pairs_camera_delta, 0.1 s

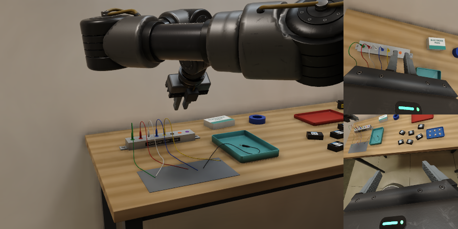R 637 -57 686, -43 46 78, 85 -10 52, 110. L 27 -28 1038, -18 55 82, 95 -11 29, 17. Camera 391, -2 -96 -28

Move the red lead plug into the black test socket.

R: position x=+0 y=+0 z=+0 | L: position x=-46 y=+13 z=-22 rotation rx=-0.5 ry=-0.8 rz=-0.6
